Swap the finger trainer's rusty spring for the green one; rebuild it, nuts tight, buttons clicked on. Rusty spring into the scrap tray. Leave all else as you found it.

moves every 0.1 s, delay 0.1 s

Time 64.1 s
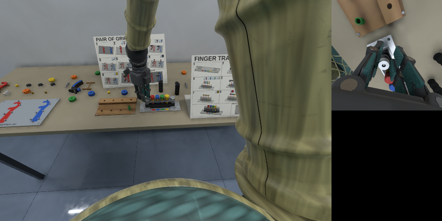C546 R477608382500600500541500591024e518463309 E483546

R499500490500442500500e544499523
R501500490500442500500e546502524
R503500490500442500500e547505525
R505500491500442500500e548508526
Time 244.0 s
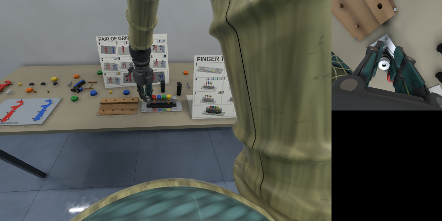C546 R480608382500600500560500580030e515463306 E483546

R497500491500443500500e543497521
R498499490500441499500e543499522
R500500490500442499500e544501522
R503500490500442500500e546504523
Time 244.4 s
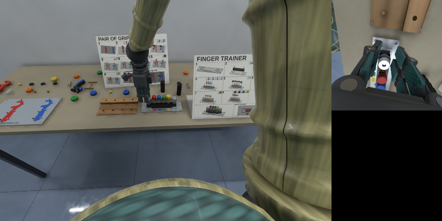C546 R479607379501600500487500599031e533462315 E483546

R505500491500442500500e548507524
R506499493500448500490
R504500496500472500500
R500500500500500500500
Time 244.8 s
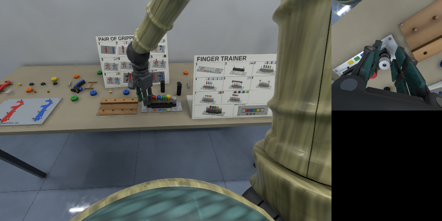C546 R481607375500600500420500560025e549465323 E483546

R495500503499529500500
R493500506499549500500e461493482
R494500509500557500500e457494479
R497500510500558500500e456496477
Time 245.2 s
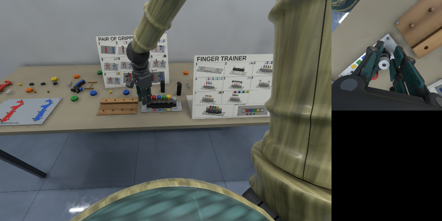C546 R479607377500600499459501591024e536463317 E483546

R499500510501558500500e455498477
R501500510501558500500
R503500509501557500500
R504500508501553500500e460504479
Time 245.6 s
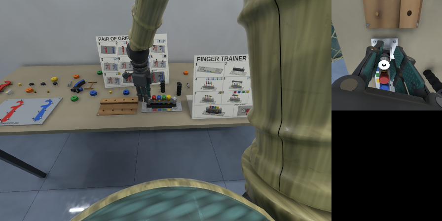C546 R479607382500600499546501589024e516463307 E483546

R503500505501529500500e479503490
R500500501501499500510e498500499
R497500496501471499506e519498508
R495500492500451499500
